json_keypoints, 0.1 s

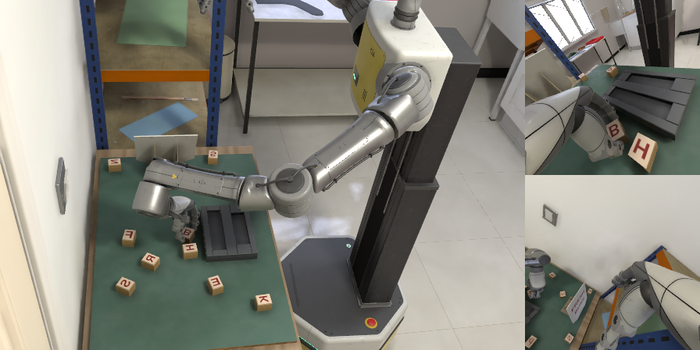R 536 3 567, 0 0 -100, 100 0 0, 104, tips 9 -10 133, 25 112 135, 7 113 135, -11 113 131. L 634 292 39, -14 7 -99, 45 89 0, 37, tips 14 -23 134, 26 -76 136, 7 -76 135, -11 -43 72. Base. Camera 665 1360 1223, -15 -73 -66, -99 11 10
{"right": {"points": [536.5, 3.0, 687.0, 474.3, 2.7, 567.2, 598.0, 2.8, 566.8], "thumb": [8.8, -9.9, 133.1], "index": [24.9, 112.2, 134.9], "middle": [6.5, 112.7, 135.3], "ring": [-11.4, 113.1, 131.4]}, "left": {"points": [650.6, 283.7, 157.8, 646.2, 317.0, 39.1, 620.9, 266.4, 39.3], "thumb": [14.0, -22.8, 133.9], "index": [25.6, -75.6, 135.6], "middle": [7.1, -75.5, 135.3], "ring": [-10.7, -43.4, 71.6]}, "base": [0.0, 0.0, 0.000]}

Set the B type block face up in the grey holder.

{"right": {"points": [536.8, 3.1, 686.9, 474.6, 2.8, 567.1, 598.3, 2.9, 566.8]}, "left": {"points": [651.1, 283.8, 158.3, 646.5, 316.7, 39.7, 621.7, 267.0, 39.8], "thumb": [14.0, -20.7, 133.8], "middle": [7.1, -70.6, 135.3], "ring": [-10.7, -43.3, 72.2]}}
